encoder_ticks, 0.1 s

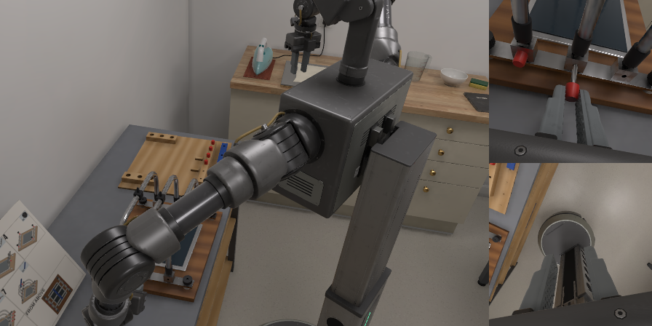R joints 147 46 -113 138 -74 39 21, 351 -289 488, 0 0 -100, -36 -93 0, 32. L joints 48 75 -121 85 22 37 49, 351 449 60, 38 -74 -55, -89 -46 0, 14. Torso joints 920. Base. Camera -306 913 1054, 47 -67 -58, -79 -61 7
3717,2572,759,3621,1205,2497,2284,32,2589,2897,672,3012,2297,2474,2610,14,920,0,0,2048

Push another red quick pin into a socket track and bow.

3717,2572,759,3621,1205,2497,2284,32,2564,2869,673,2981,2328,2471,2625,0,920,0,0,2048
